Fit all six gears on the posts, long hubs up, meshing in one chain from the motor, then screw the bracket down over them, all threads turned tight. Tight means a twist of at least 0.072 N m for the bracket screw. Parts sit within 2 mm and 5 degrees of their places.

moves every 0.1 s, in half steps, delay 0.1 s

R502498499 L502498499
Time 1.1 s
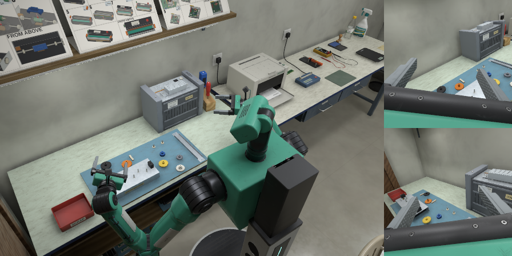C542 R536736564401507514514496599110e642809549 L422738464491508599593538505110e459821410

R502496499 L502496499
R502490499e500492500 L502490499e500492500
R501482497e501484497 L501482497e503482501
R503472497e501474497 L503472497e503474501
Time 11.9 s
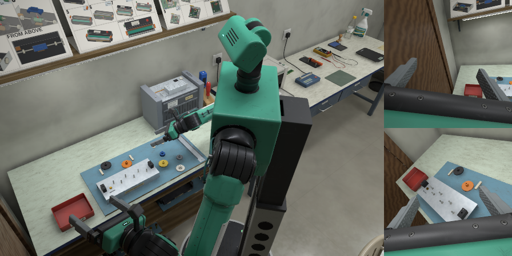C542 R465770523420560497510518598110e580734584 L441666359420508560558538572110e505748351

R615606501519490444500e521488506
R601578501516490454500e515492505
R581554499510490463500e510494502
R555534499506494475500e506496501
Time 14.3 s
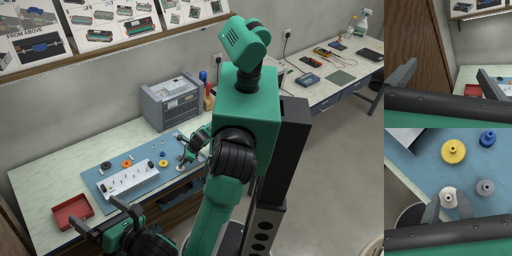C542 R491811525452587501504501600030e586735581 L441666359420508560558538572110e505749350

R502516500
hold
hold
R502498500500500502470
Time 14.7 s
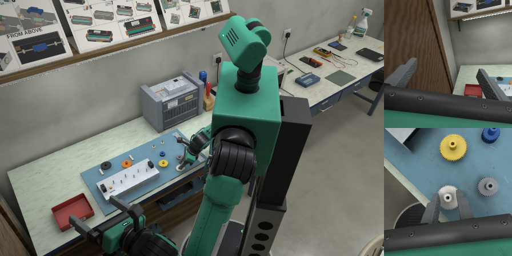C542 R491814525451587501504501600030e586736580 L441666359420508560558538572110e505749350

hold
hold
hold
R500496500
R500480500
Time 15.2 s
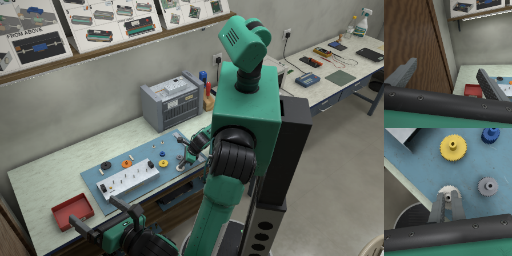C542 R491813525451587501504501600012e586736580 L441666359420508560558538572110e505749350

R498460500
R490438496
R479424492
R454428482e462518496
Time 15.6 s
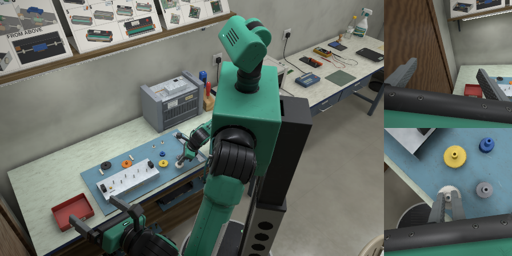C542 R488801524451587501504501600012e584734583 L441666359420508560558538572110e505749350

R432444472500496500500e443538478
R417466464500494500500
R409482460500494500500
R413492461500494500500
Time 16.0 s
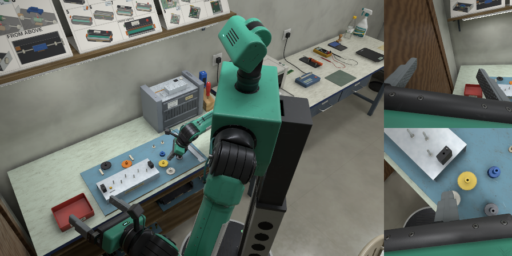C542 R474794518451587500502501600000e574741579 L441666359420508560558537572110e505749350

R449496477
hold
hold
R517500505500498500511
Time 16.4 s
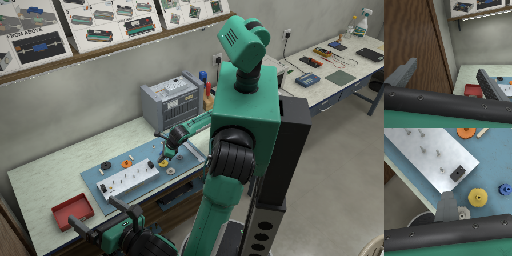C542 R464793514451587499500501600000e562746574 L440666359420508560558537572110e505749350

R531504509500498502525
R545516512500498502500
R551528513500498502505
R545540512
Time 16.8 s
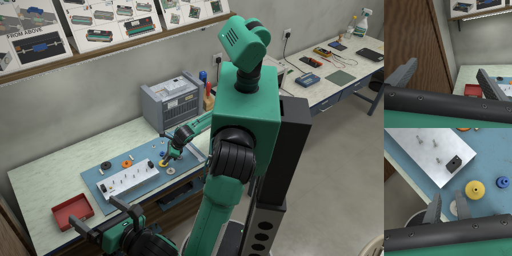C542 R471795516451587498498501600030e567744577 L441666359420508560558537572110e505749350

R533546510500498500500
R521540506
R513528504e515500494
R508514501
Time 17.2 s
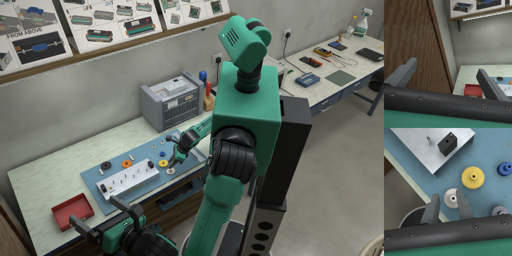C542 R477804518451587498497501600030e573741579 L441666359420508560558538572110e505749350

hold
hold
hold
R499516508500500502500
R498534512
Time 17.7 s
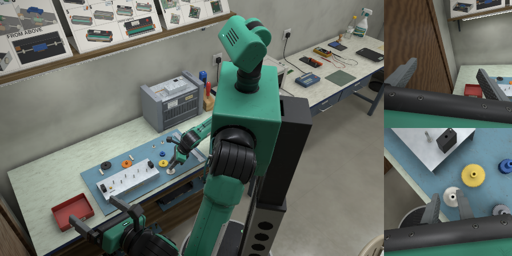C542 R478805518451587498497501600030e575741578 L441666359420508560558538572110e505749350

R500538510
R501532504
R502520500
hold
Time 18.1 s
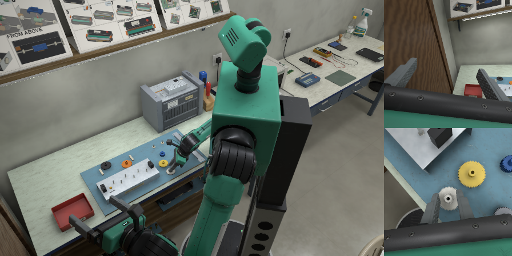C542 R477813520450587498497501600030e575742577 L441666359420508560558538572110e505749350

hold
R502498500500500500470
hold
hold
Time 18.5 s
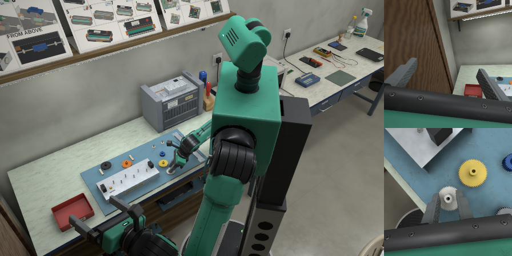C542 R477814520450587498497501600018e575742577 L441666359420508560558538572110e505749350

hold
R502494500
R500478500
R496456499
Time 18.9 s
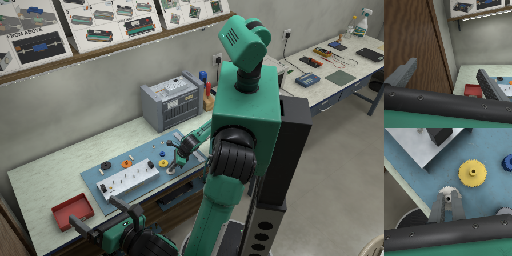C542 R477812519450587498497501600012e574742578 L441666359420508560558538572110e505749350

R487432496e490496511
R473418489e477502506
R447428479500498500500e449518491
R422448469500496500500e425532475
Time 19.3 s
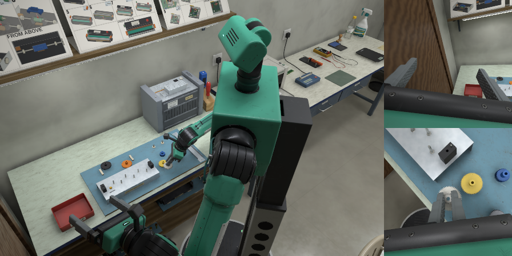C542 R473798518450587498497501600012e572741579 L441666359420508560558538572110e505749350

R407472462500494500500e411538463
R401486459500494500500e408534456
R401492459500494502500e407528452
R404496457500494502500e409520452
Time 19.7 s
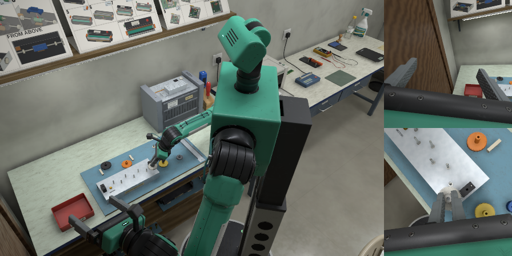C542 R452793509451587496493501600012e554748572 L440666359420508560558537572110e505749350

R404496457500494502500e407514452
R401496459500494500500e407508450
R401498459500494500500e409504448
R401496459500494502500e411498449
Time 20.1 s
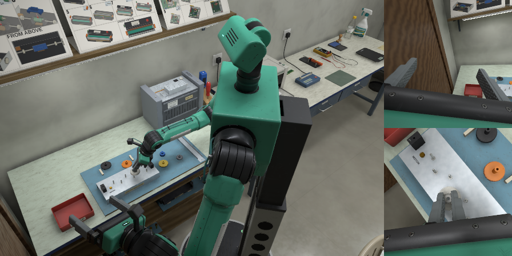C542 R431793500451587493489501599012e534752561 L441666359420508560558537573110e505749350

R407496462500494502500e415492451
R415498465500494500500e423488453
R437508475
R462514485500498502500
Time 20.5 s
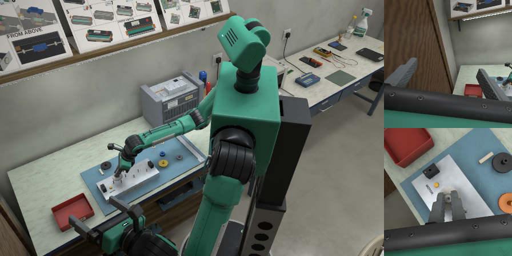C542 R411793492451587492484501599012e516750550 L440666358420508560558537573110e505749350

R485510495
hold
hold
hold
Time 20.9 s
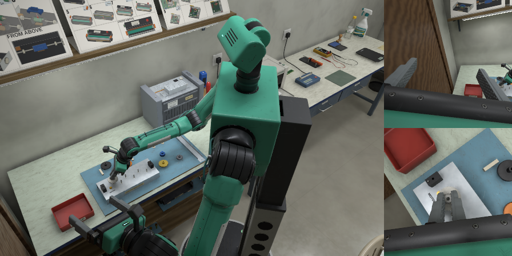C542 R407795490450586491484501599012e512750547 L441666359420508560558538572110e505749350

hold
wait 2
R504498503
hold
hold
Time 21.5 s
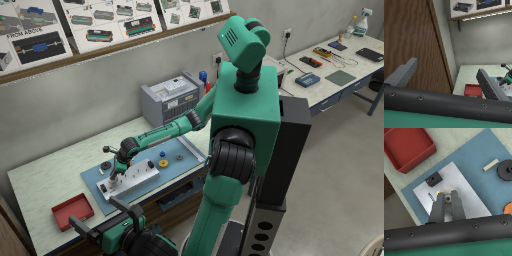C542 R408795490450586491484501599012e512750547 L441666358420508560558537572110e505749350

R502498502
hold
R502500502
R502506502
R500510502
R500510500
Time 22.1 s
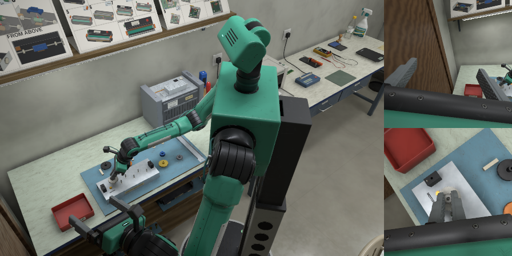C542 R408796491450586491484501599012e512750547 L441666358420508560558537572110e505749350

R500508500
R502508502
R504510503
R504512503
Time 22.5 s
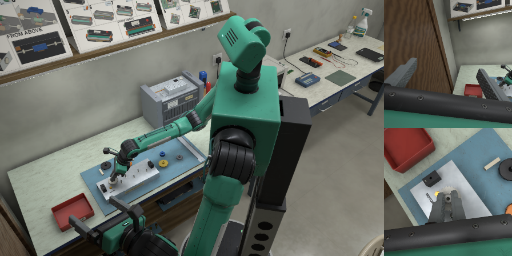C542 R407799491450586491484501599012e512750546 L441666358420508560558537572110e505749350

R502510500
R502510500
R502510500
R502510502
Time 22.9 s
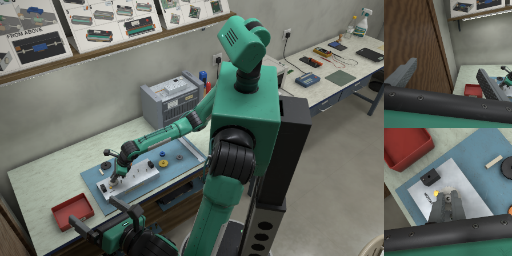C542 R407801491450586491484501599012e513750546 L441666358420508560558537572110e505749350

R502508502
R502510500
R502508500
R504504501
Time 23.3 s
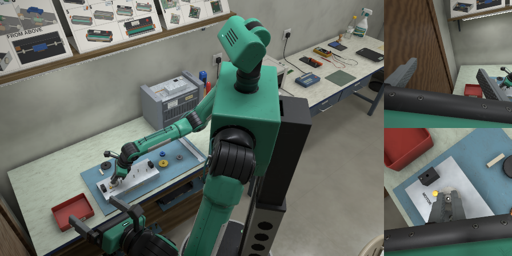C542 R407804491450586491484501599012e513750545 L441666359420508560558538572110e505749350

R502498502
hold
hold
hold
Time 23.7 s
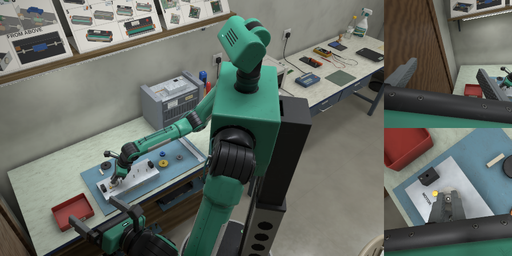C542 R407804491450586491484501599012e513750545 L441666358420508560558537573110e505749350

hold
hold
R504498501500500500511
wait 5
R502488502
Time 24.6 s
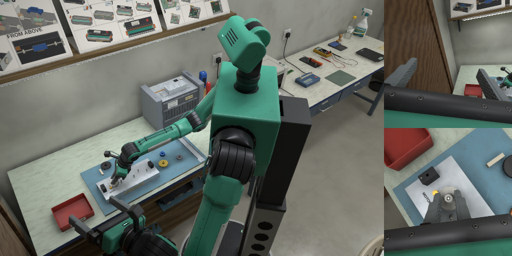C542 R407804491451586491484501599023e513750545 L441666358420508560558537572110e505749350

R502472502
R504456515500502500500
R509448534500504500500
R514458561500510500503
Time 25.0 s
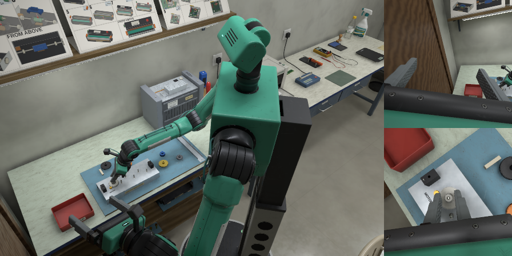C542 R408799492450586492484501599023e513750547 L441666358420508560558537572110e505749350

R520478585500516502500e533498544
R523496595500518502500e541500543
R524504599500518500500e541496543
R521512593500518500503e536494539
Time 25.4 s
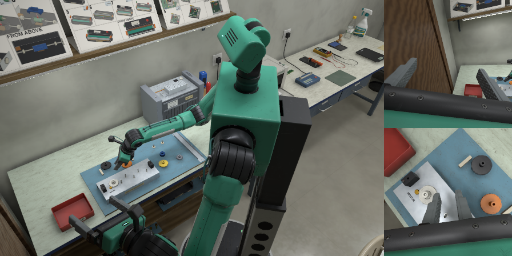C542 R411793508449586497494501600026e519749557 L441666359420508560558537572110e505749350

R519524580502514502500e535496532
R517536570502510502500e531498523
R515544557500506500500e524500516
R511544542500504500500
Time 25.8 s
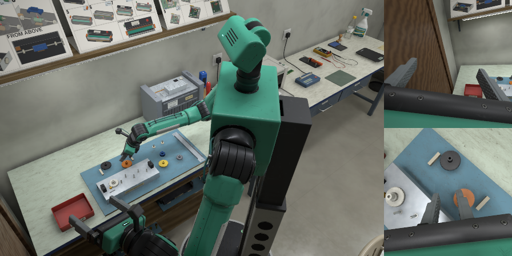C542 R415799527449586503505500600029e528748565 L441666359420508560558537572110e505749350

R509538528
R506524515
R503510507
hold
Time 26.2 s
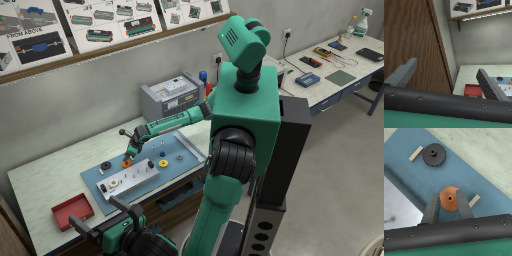C542 R416806532449586503507500600029e530748566 L441666359420508560558537572110e505749350

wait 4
R502498498
hold
hold
hold
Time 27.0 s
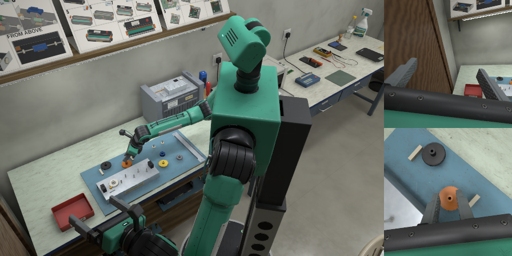C542 R416806532449586503507500600029e530748566 L441666359420508560558537572110e505749350

R502514500
R502530500502502502500
R502534500
R502528500
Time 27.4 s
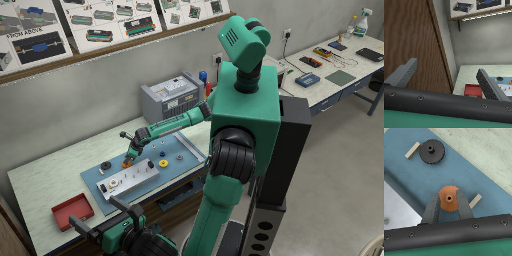C542 R416811532448585504507500600029e530749565 L441666359420508560558537572110e505749350

R502516502
hold
hold
R502498500500500500471
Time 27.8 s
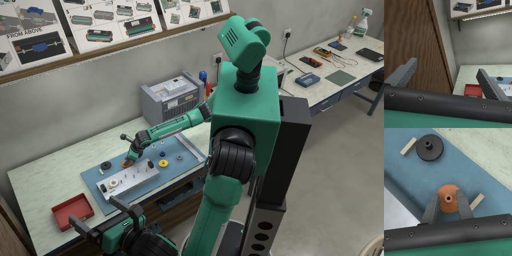C542 R416814532448585504507499600029e530749563 L441666359420508560558537572110e505749350

hold
hold
hold
R502496500
R502482500
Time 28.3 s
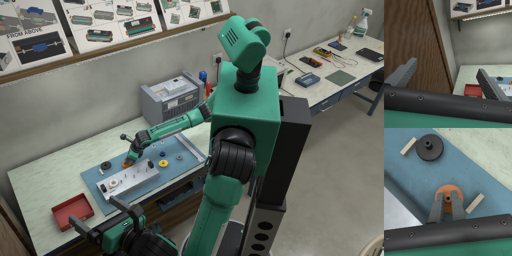C542 R416814532448585505508499600013e530749563 L441666359420508560558537572110e505749350

R502464498
R503442494e499494508
R505428485e497496508
R506428463500496500500e491498503
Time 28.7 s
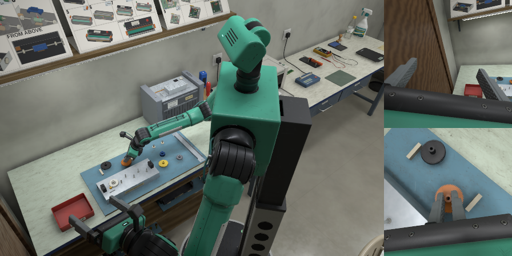C542 R416805531448585504507499600013e530748566 L441666359420508560558537572110e505749350

R510436443500492500500e487500492
R511456423500488500500e485504479
R513478413500484500500e485510471
R515494413500484500500
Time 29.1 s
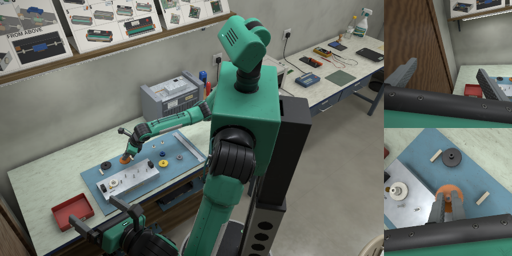C542 R418794517448585501501499600013e527749562 L441666359420508560558538572110e505749350

R513500421498486500500
R510508443498490500500
R508514467
R505510485
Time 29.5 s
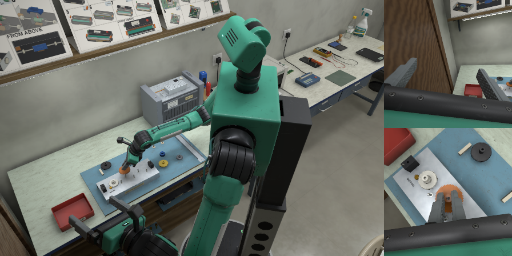C542 R420794503448585496492499600013e525751558 L441666358420508560558537573110e505749350

hold
hold
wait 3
R503500505
hold
